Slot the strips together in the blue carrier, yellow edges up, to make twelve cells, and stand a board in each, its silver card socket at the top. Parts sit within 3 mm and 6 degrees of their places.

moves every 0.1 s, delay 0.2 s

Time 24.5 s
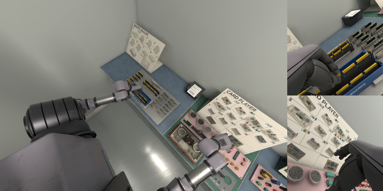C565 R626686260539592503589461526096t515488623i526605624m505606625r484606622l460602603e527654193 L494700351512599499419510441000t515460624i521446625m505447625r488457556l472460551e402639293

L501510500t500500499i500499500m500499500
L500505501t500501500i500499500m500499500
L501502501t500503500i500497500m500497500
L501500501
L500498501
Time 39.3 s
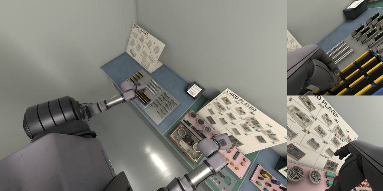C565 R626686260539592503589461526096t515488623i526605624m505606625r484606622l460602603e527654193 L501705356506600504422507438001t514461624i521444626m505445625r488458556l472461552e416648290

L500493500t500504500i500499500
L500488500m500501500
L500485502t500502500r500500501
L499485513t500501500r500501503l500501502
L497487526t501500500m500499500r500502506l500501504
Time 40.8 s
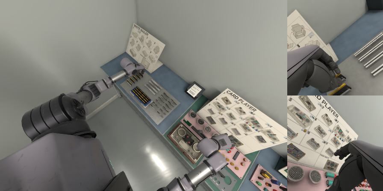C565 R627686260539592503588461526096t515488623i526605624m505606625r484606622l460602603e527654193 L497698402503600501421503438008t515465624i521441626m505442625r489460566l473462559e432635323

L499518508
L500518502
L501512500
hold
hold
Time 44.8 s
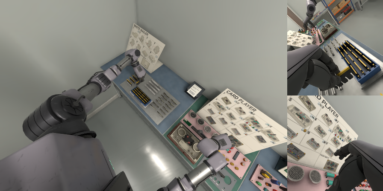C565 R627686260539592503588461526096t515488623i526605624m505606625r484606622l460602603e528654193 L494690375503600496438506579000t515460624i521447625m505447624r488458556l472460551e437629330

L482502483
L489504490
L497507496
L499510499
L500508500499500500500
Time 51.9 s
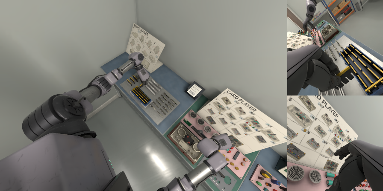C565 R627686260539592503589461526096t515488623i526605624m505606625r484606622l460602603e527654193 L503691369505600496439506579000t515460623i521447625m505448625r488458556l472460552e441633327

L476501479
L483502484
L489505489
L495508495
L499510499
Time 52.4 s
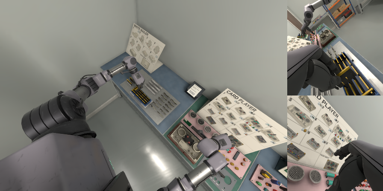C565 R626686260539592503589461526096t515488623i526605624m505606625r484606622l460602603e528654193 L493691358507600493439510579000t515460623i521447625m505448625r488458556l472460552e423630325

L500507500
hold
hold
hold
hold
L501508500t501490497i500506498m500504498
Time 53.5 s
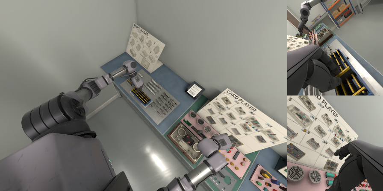C565 R627686260539592503589461526096t515488623i526605624m505606625r484606622l460602603e527654193 L492701358507599492439510579001t515463624i521446626m505447625r488458556l472460552e428634322

L500498500t500504500i500496500m500496500
L500495501500499500500m500495499
L498493508500491500500m500496500r500500501l500500501
L496492515500482501500i500497500m500497500r500501505l500501504
L493493522500473502500t500499501r500502506
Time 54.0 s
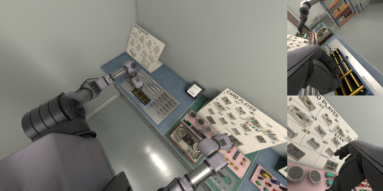C565 R627686260539592503589461526096t515488623i526605624m505606625r484606622l460602603e527654193 L492700359507599493435510576009t515466624i521442626m505442625r488458556l472460552e427633323

L493493528500467502500t500499501r500502507l500501505
L493494532500463501500r500501505l500501504
L492495535501460502500r500500504
L491497537501458502500l500501502
L491498537500458502500t500501500
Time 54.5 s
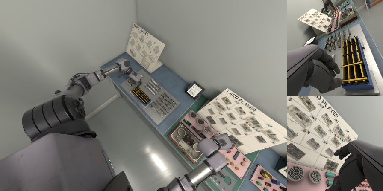C565 R626686260539592503589461526096t515488623i526605624m505606625r484606622l460602603e528654193 L488697374506600497404507527010t515465625i522440626m505441625r489460565l473462558e414624326

L492500536500459502500
L492503534501461502500
L494506530501464501500
L495508525501469501500
L496512518501478502500
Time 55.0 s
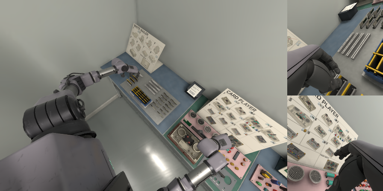C565 R626686260539592503589461526096t515488623i526605624m505606625r484606622l460602603e528654193 L484697391503600500409503459011t515466625i522440626m505441625r489460566l473463559e411625323

L498515512501485502500
L499518505501492501500
L500518501
L499512500
L500505500
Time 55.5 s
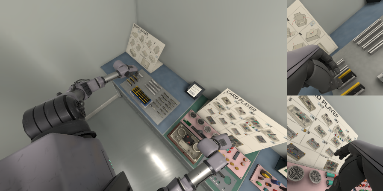C565 R626686260539592503589461526096t515488623i526605624m505606625r484606622l460602603e527654193 L483705397502600501422502438011t515466625i522440626m505441625r489460566l473463559e417633319

hold
hold
L500500501t500497500i500502500m500501500
L499500502500501500500t500494500i499506500m500505500
hold
Lt500494500i499506500m500505500
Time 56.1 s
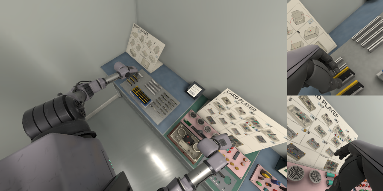C565 R626686260539592503589461526096t515488623i526605624m505606625r484606622l460602603e527654193 L483706397502600501421502438009t515465625i521441626m505441625r489460566l473463559e418634319

Lt500495500i500505500m500505500
Lt501495498i500504498m500502499
L499500499501500499500t502487494i499507496m500504497r500500498l500499498
L499500499503500497500t503479491i499510495m500507495r500500497l500500497
L499499499t503479490i499511495m500508495
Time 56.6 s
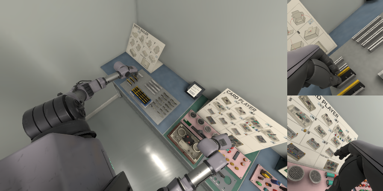C565 R627686260539592503589461526096t515488623i526605624m505606625r484606622l460602603e527654193 L483706397502600501421502439000t515461625i521446626m505447625r489460566l473463559e418633319

L500497500t503480492r500500497l500500498
L500492500i499512495r500500497l500500498
L501487499500501500500l500500498
L505484493500508500500m500508496r500500497l500500498
L510483487500516500500
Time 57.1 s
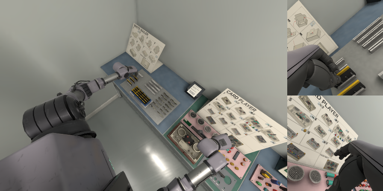C565 R627686260539592503589461526096t515488623i526605624m505606625r484606622l460602603e528654193 L482704397504600504421506439000t515459624i521446625m505447624r489460561l473462555e414632319

L515483480500525500500r500499497l500499498
L519484475500532500500
L523485470499537500500
L526486468499541500500r500499499l500499499
L527487466499543500500
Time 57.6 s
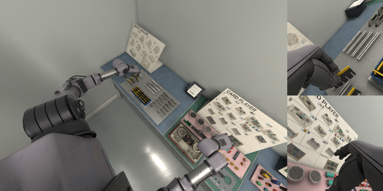C565 R626686260539592503589461526096t515488623i526605624m505606625r484606622l460602603e528654193 L489696388505600503404506473000t515459624i521446625m505447624r488459557l473462553e412625324

L527489466499542499500
L527492466499541499500t502481492r500499499l500499499
L525494468500539500500
L523497471500536500500
L520499475499532500500
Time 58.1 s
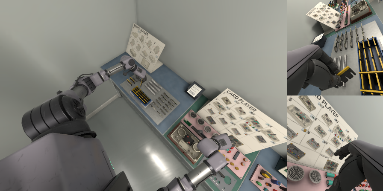C565 R626686260539592503589461526096t515488623i526605624m505606625r484606622l460602603e527654193 L502690371506600499410506544000t515459624i521446625m505447624r488457556l472460551e428632325

L515502481499524501500
L510503487500516501500
L505502493500509501500
hold
L500500500
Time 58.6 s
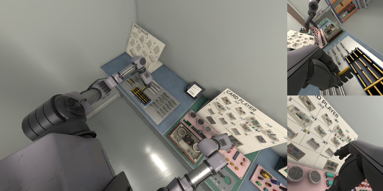C565 R627686260539592503588461526096t515488623i526605624m505606625r484606622l460602603e527654193 L510690361505600497438506578000t514459624i521446625m505447624r488457556l472460551e444637323

hold
hold
hold
L491500492500499500500
L482500482500498500500
L475501477
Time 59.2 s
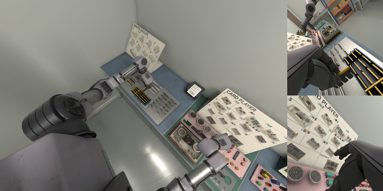C565 R627686260539592503589461526096t515488623i526605624m505606625r484606622l460602603e528654193 L510690360504600496439506579000t514459624i521446625m505447624r488457556l472460551e442637323

L476501478
L483502484
L490505490
L496508496
L499510499
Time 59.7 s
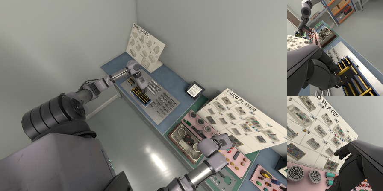C565 R626686260539592503589461526096t515488623i526605624m505606625r484606622l460602603e528654193 L499691350504600497438505578000t514459624i521446625m505447624r488457556l472460551e425635320

L500507500
hold
hold
hold
L500500500
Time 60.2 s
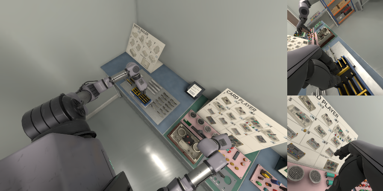C565 R627686260539592503589461526096t515488623i526605624m505606625r484606622l460602603e527654193 L499694350504600496438506578000t514459624i521446625m505447624r488457556l472460551e426636319

L500501500t503484494i499511496m500507497
L500507500t501493498i500504499m500503499
L500514501t500501500i500499500m500500499
L501518500m500499500
L501517500i500499500
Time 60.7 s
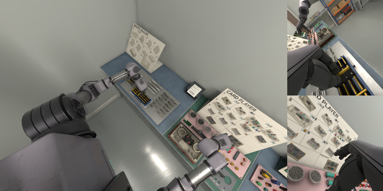C565 R626686260539592503589461526096t515488623i526605624m505606625r484606622l460602603e527654193 L499696350504600496438505578000t514460624i521446626m505446625r488457556l472460551e427637318

L500512500t500500499i500499500m500499500
L500504500t500502500i500498500m500498500
L499499500t500504500i500496500m500496500
L499495500500499499500
L496493506500493500500m500498500r500500501l500500501
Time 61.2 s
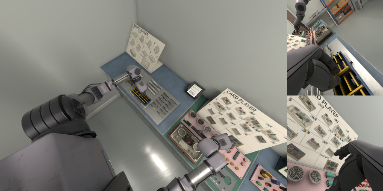C565 R626686260539592503589461526096t515488623i526605624m505606625r484606622l460602603e527654193 L499702350504600496438506578003t514461624i521443626m505444625r488457556l472460551e429639317

L492492514500484500500r500501505l500501504
L487493523500475501500l501502505
L484493528500468501500t501501500m500499500r500501505l501502506
L481494533500463501500r500501505
L479495536500460500500l500500503
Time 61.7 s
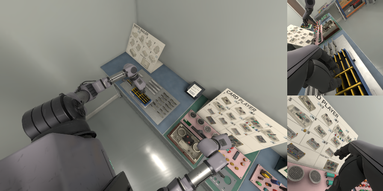C565 R626686260539592503589461526096t515488623i526605624m505606625r484606622l460602603e527654193 L495698357504600497420505559009t514465624i522440626m505441625r488458560l473462555e418631321

L478497539500459500500r500501504l500500502
L478498540500458500500r500501502
L479500538500459501500
L480502536500461501500
L482505531500464501500
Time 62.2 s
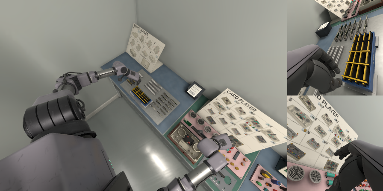C565 R627686260539592503589461526096t515488623i526605624m505606625r484606622l460602603e528654193 L484696376503600499400503492010t515466624i522440626m505440625r489460566l473462559e404619324

L485508527501469501500
L489512520501476501500
L493514513501484500500
L496517507501492500500
L498519503
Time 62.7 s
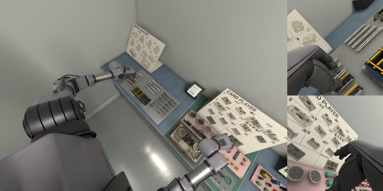C565 R627686260539592503589461526096t515488623i526605624m505606625r484606622l460602603e528654193 L477700389502600500419502442010t515466624i522440626m505440625r489460566l473462559e405625319

L500514500
hold
L500501500
hold
Li500503499
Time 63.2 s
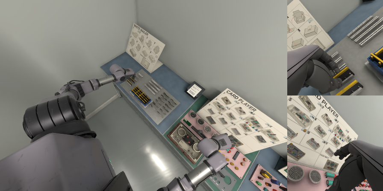C565 R626686260539592503589461526096t515488623i526605624m505606625r484606622l460602603e527654193 L476706391502600501421502438010t515466624i522440626m505440625r489460566l473462559e408629317

L500500501t500497500i499506499m500504500
L499499503500500501500
Lt500496500i500504500m500504500
Lt500497500i500504500m500504500
Lt500497500i500504500m500504500
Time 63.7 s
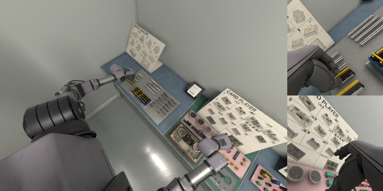C565 R627686260539592503589461526096t515488623i526605624m505606625r484606622l460602603e527654193 L476706391501600501421502438003t515463624i521446625m505444625r489460566l473462559e408629317

Lt500501500i500499500m500504500
L499500500501500498500t500495498i500503499m500501499
L499500499502500497500t501486495i499506497m500504497r500500497l500500498
L499500499502500498500t502479492i499511496m500507496
L500499500i499511495m500508496r500500497l500500497
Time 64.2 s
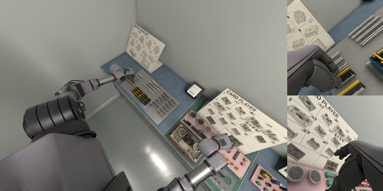C565 R626686260539592503589461526096t515488623i526605624m505606625r484606622l460602603e527654193 L476706391503600502421504438000t515461624i521447625m505447624r489460565l473462559e407629316

L500494500r500500497
L500487500i499512495l500500498
L504481496500505500500r500500497l500500498
L510478491500511499500r500500497l500500498
L517477485500518499500
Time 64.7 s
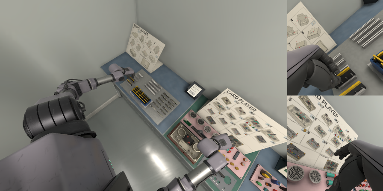C565 R626686260539592503589461526096t515488623i526605624m505606625r484606622l460602603e527654193 L476701391504600503420505440000t515460624i521447625m505448624r489460561l473462555e404625318

L522476480500524500500r500499497l500499498
L526478476500529500500
L529480473500533500500
L533484470500536500500t503481492r500499499l500499498
L535487469499538500500
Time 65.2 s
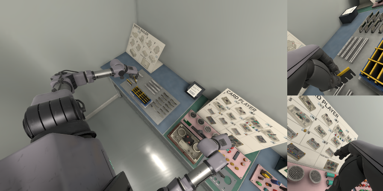C565 R626686260539592503589461526096t515488623i526605624m505606625r484606622l460602603e527654193 L487690380505600502402506480000t515460624i521447625m505448624r488459557l473461553e403616325

L536492467499539500500
L536496468499539499500
L535501469499536500500
L533504471499534500500
L530507473500530500500
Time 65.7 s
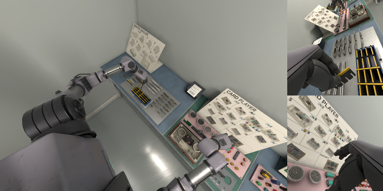C565 R626686260539592503588461526096t515488623i526605624m505606625r484606622l460602603e527654193 L505687364506600498410506544000t515460624i521447625m505448624r488458556l472461551e423631324

L526508477500526500500
L520508482500520501500
L515506487500514501500
L508504493500508500500
hold
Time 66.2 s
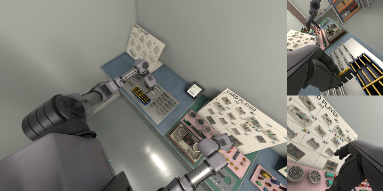C565 R627686260539592503588461526096t515488623i526605624m505606625r484606622l460602603e527654193 L517690353505600496436506577000t515460623i521447625m505448624r488458556l472461551e446641319

hold
hold
L491499491499499502500
L482499481499498503500
L475500476499498503500
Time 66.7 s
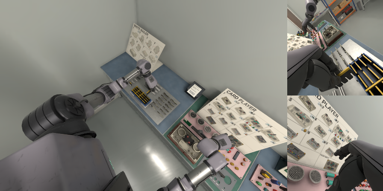C565 R627686260539592503589461526096t515488623i526605624m505606625r484606622l460602603e527654193 L517690352504600496438506578000t515460623i521447625m505448624r488458556l472461551e446641318

L475501477
L482502484
L489505490
L496508496
L499510499
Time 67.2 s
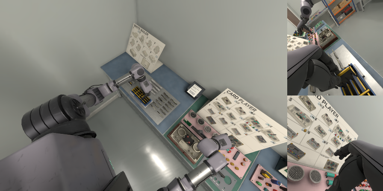C565 R626686260539592503589461526096t515488623i526605624m505606625r484606622l460602603e528654193 L506691342501600495437505577000t515460623i521447625m505448624r488458556l472461551e431641315

hold
L500503500
hold
L500500500
L500501500t503486495i499509497m500505498r500499500l500499500
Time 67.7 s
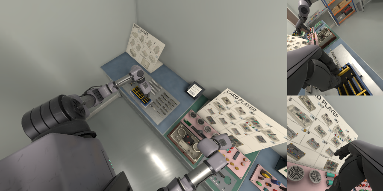C565 R626686260539592503589461526096t515488623i526605624m505606625r484606622l460602603e527654193 L506694342501600495437505577000t515460623i521447625m505448624r488458556l472461551e431642314

L500508500t501495499i500503499m500502499
L501516500t500501500i500499500m500499500r500501500l500501500
L501519500r500501500l500501500
L500517500i500499500m500499500
L500510500t500500499i500499500m500499500
Lt500503500i500497500m500497500
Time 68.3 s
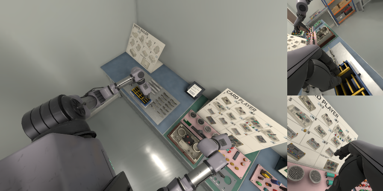C565 R627686260539592503589461526096t515488623i526605624m505606625r484606622l460602603e527654193 L506700342501600495437505577001t515462624i521445626m505446625r488458556l472461551e434644312

L500498501t500504500i500497499m500497499
L499495502500499500500t500504500
L493493508500491500500t500502500i500497500m500498500r500500502l500500502
L485492516500483500500m500498501r500501505l500501505
L477492524500474501500t500500501r500501505l500501506
